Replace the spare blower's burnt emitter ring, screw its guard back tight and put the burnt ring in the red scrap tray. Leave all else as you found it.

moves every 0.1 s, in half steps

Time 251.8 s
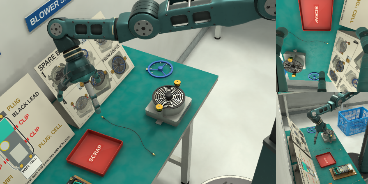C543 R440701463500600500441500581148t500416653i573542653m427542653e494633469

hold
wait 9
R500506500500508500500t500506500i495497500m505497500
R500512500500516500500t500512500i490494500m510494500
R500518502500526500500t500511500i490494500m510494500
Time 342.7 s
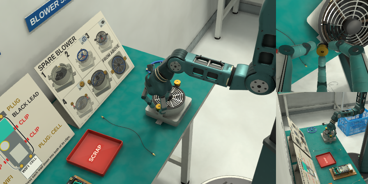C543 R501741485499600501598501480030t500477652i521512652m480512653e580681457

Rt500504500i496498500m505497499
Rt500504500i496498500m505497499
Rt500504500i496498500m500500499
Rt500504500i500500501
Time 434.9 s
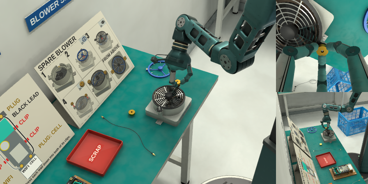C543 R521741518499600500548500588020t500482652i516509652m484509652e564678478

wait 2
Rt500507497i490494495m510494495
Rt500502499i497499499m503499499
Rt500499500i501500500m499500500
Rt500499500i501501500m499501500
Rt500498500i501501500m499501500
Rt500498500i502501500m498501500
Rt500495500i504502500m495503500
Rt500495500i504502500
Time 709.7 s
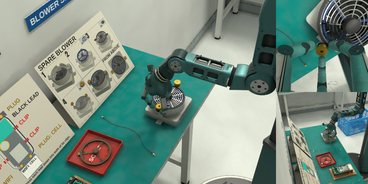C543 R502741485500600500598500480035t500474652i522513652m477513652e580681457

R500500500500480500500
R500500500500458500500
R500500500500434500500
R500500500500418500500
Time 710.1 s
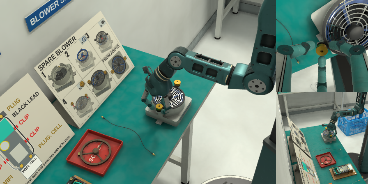C543 R502741485500600500600500502036t500474652i523513652m477513652e579681457

R500500502500410500500
R498498502500408500500
R498500500498406500500
R498500502498406500500
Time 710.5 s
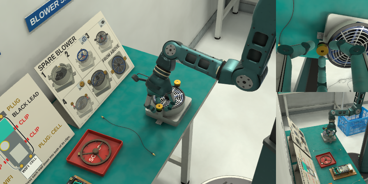C543 R502741485500600500572500569036t500474652i523513652m477513652e571681462

R500500502500408500500
R500500502500414500500
R500500500500430498500
R500498500500450498500
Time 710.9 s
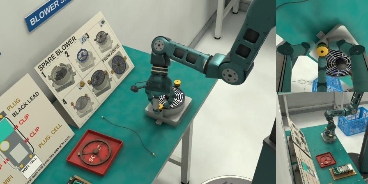C543 R502741485499600500519500598036t500474652i523513652m477513652e562680468

R500500500500474498500
hold
R500500500
R500498500500500500500
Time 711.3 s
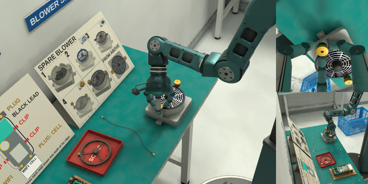C543 R502741485500600500507500600036t500474652i523513652m477513652e559679469

hold
Rt500503500i498499500m503498500
Rt500505500i496498500m504498500
Rt500505500m504498500
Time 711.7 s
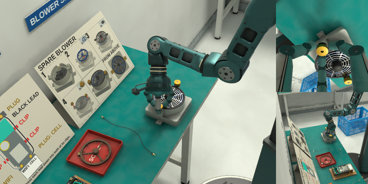C543 R502740485500600500507500600030t500477652i521512652m480512652e559679469

Rt500505500i496498500m504497500
Rt500505500i496498500m504498500
Rt500505500i496498500m504497500
Rt500501500i499500500m501499500
Rt500505497i494496497m507496496
Rt500510494i488493493m513492492
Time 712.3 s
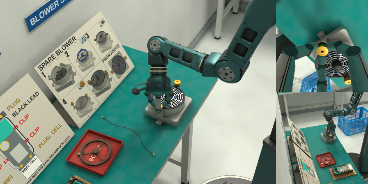C543 R502740485500600500507500600024t500481653i518510653m483510653e559679469

Rt500513493i484491491m517490490
R500500502500504500500m516491491
R500500502500514500500t500512495
R500500502500530500500
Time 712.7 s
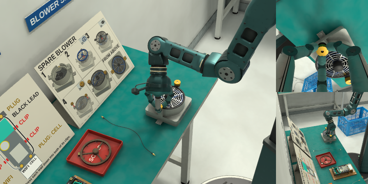C543 R502741485500600500511500599021t500482652i517510652m484509652e560679468

R500498502500546500500
R500498502500560500500
R500500500500566502500
R500500500500566502500
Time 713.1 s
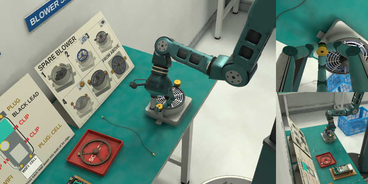C543 R502741485500600500550500587020t500482652i516509651m484509652e566681465

R500500500500564500500
R500500500502564500500
R502500500502566500500
R502500500500566500500
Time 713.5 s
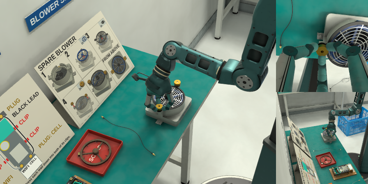C543 R502741485500600500585500553020t500482652i516509651m484509652e573681460

R502500500500564500500
R502500500500564500500
R502500500502566500500
R502500500502562500500
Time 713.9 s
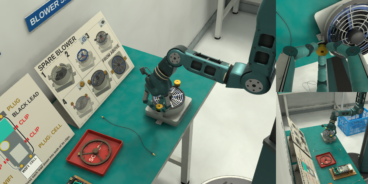C543 R501741485500600500600500508020t500482652i516509651m484509652e578681457

R502500500500550502500
R500500500500536502500
R500500500500518500500
hold
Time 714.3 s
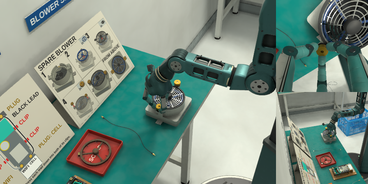C543 R501741485499600500598501481020t500482652i516509651m484509652e580681457

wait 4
R502500500
hold
R502500500500502498500
hold
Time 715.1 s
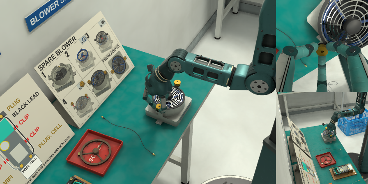C543 R501741485500600500598500480020t500482652i516509651m484509652e580681457

R502502500500500500500i487491493m514491493
Rt500506498i494496497m507496497
R502500500t500499500i499500500m501500500
Rt500499500i501500500m499500500
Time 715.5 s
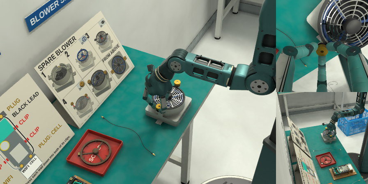C543 R502741485500600500598501480023t500480653i517510652m483510652e580681457

Rt500499500i501501500m499501500
Rt500499500i502501500m498501500
Rt500497500i503502500m497502500
Rt500494499i505503500m495503500
Ri503502500
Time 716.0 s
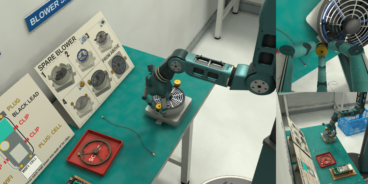C543 R502741485500600500598500480033t500475652i521512652m479512652e580681457

Rt500497500
hold
R498500500500488500500i501501500
R498500500500470500500
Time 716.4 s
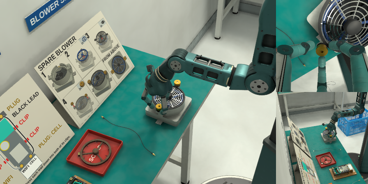C543 R502741485500600500599500487036t500473652i523513652m477513652e580681457

R500500500500446500500i501500501
R500500502500424500500
R500500502500412500500
R500498500500408500500
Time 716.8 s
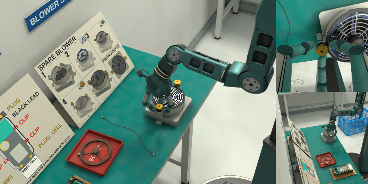C543 R502741485500600500591500541037t500473652i523513653m477513652e576681459

R500498500500408500500
R500500502500408500500
R500500502500408500500
R498500500498410500500
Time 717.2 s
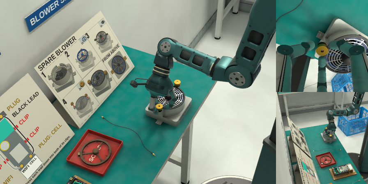C543 R502741485499600500545500590037t500473652i523513653m477513652e567681464

R498500500498420498500
R498500502500438498500
R500500502500462498500
hold
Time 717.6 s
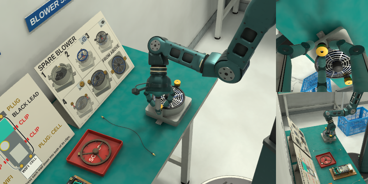C543 R502741485500600500507500600037t500473652i523513653m477513652e560679469

R500500500500498500500
R500498500
hold
Ri499499500
Rt500505500i495497500m504498500
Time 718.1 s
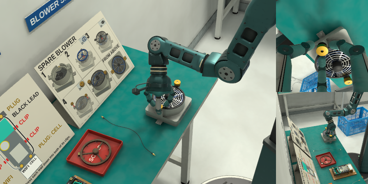C543 R502741485500600500507500600037t500473652i523513653m477513652e560679469

hold
Rt500505500i495497500m504498500
Rt500505500i495497500m504498500
Rt500505500i495497499m504498500
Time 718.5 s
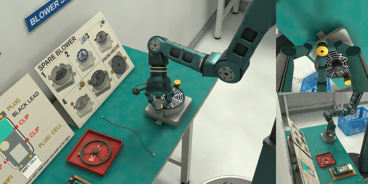C543 R502741485500600500507500600025t500479653i518510653m482511652e560679469

Rt500501500i499499499m504498500
Rt500501500i497498499m501500500
Rt500506497i491495496m507496497
Rt500511495i486492493m511494494
Ri486492493m512493494
R500500500500508500500m511494494
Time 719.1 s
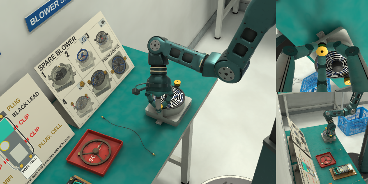C543 R502741485500600500508500600021t500481652i516510653m484509652e560679469

R500500500500522500500
R500500500500538500500
R502500500500554500500
R502500500500564500500
